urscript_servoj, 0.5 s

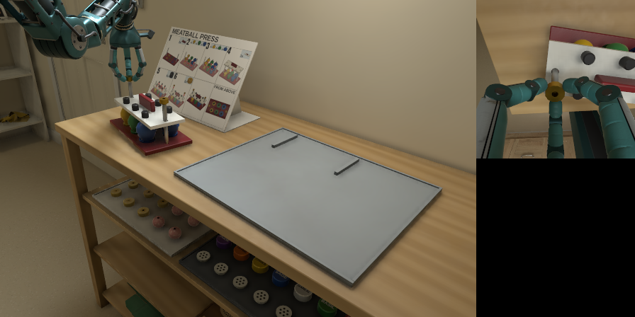R joints -46 32 79 19 -76 152, 421 404 156, 0 0 -100, -26 -97 0, 24, tips 0 -21 152, 17 10 152, -17 10 152. Torso joints 822. Base. Camera 149 -738 468, 46 76 -47, 87 -50 3
servoj([-0.8054, 0.5573, 1.3808, 0.3248, -1.3228, 2.6595])
rq_move(214)
set_thumb([0.000, -0.021, 0.152])
set_index([0.017, 0.010, 0.152])
set_middle([-0.017, 0.010, 0.152])
set_torso([0.822])
set_base([0.000, 0.000, 0.0000])

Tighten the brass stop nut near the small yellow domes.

servoj([-0.7377, 0.8017, 0.9113, 0.7042, -1.7555, 1.5775])
rq_move(207)
set_index([0.020, 0.011, 0.152])
set_middle([-0.019, 0.012, 0.152])
set_base([0.000, 0.000, 0.0007])
